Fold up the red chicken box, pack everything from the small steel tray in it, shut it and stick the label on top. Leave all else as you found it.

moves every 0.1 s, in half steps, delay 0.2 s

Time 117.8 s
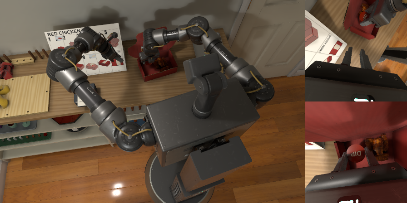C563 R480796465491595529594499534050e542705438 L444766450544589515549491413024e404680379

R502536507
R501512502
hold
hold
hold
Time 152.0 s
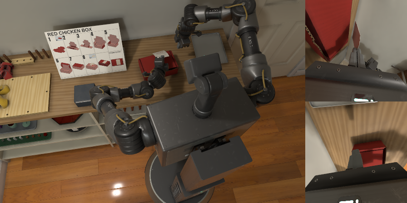C563 R525778479487598514529517406000e586688452 L504774458515534593489407536000e426754381

R428512481 L503536488
R433514478 L507538483e512518493
R435528479 L508536481
R435542479e434530485 L506534481
R456546487e453528488 L504522487
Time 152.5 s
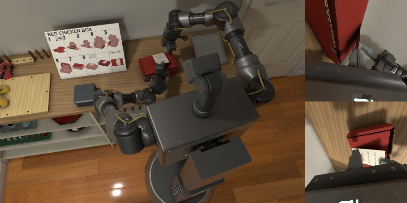C563 R506782475487598515529518406000e568693449 L504785455515534593489407535000e429760379

R482538499
R499528502
R504518501 L502500501500500500514
R504512501 L502500501500500500509
R504512501500500500500
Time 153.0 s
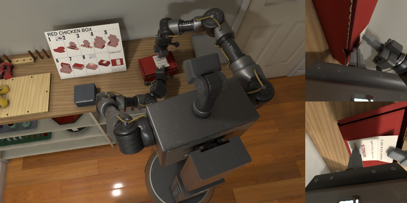C563 R498791473487598515529519406000e562698448 L505788453515534593489407535000e430761378

hold
hold
hold
L498500499
L496498484
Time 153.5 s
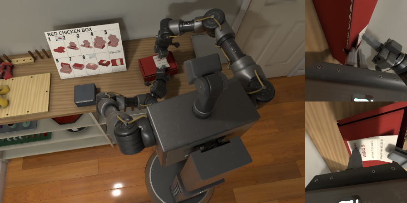C563 R498791473486598516529519406000e562698448 L505788452515534593489407535009e430761378

L492496464
R505498497 L481484442
R507490492498500499500 L464472429e486544442
R510490474494500498500 L442462429e466554411
R512496460492500498500 L423456436e448546393
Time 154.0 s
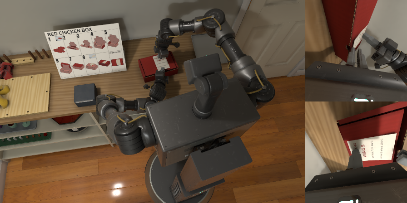C563 R499791472487598515529519406000e563697448 L502786443515534593489407536009e428766372

R511510464 L407454446e429518394
R505520483496498499500 L401458454502500501532e409478413
R501518496 L404462459e398446435
R500508500 L414466465e404430449
R502498499 L448480479e441452468
